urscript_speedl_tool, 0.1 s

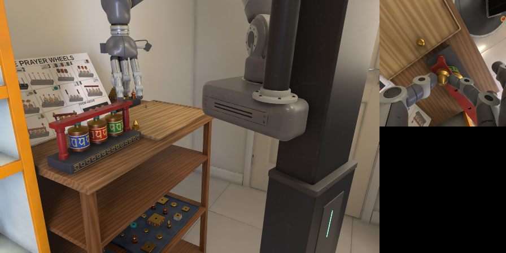R -219 216 957, 2 100 -5, 39 -5 -92, 16, tips 0 -21 175, 30 94 176, 0 18 178, -30 96 176. Base. Camera 396, 1 34 94, 100 -2 0

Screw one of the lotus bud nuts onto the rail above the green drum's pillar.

speedl(in_tool([0.000, 0.000, 0.000, 0.00, 0.00, 0.00]), a=5)
rq_move(253)
set_thumb([0.000, 0.000, 0.000])
set_index([0.000, 0.000, 0.000])
set_middle([0.000, 0.000, 0.000])
set_ring([0.000, 0.000, 0.000])
set_base([0.000, 0.000, 0.00])
